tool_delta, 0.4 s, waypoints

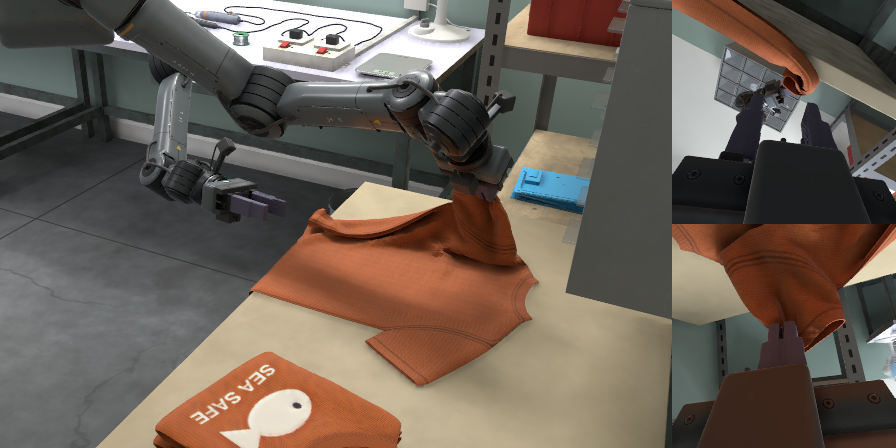R 254 486 1036, 40 72 57, -82 0 58, 3. L -92 599 1160, 81 -5 -59, 58 22 78, 40. Base. Camera 1366, 2 47 88, 100 -4 0

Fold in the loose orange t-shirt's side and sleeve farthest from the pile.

R524498499506484505498 L500500500 B500500500
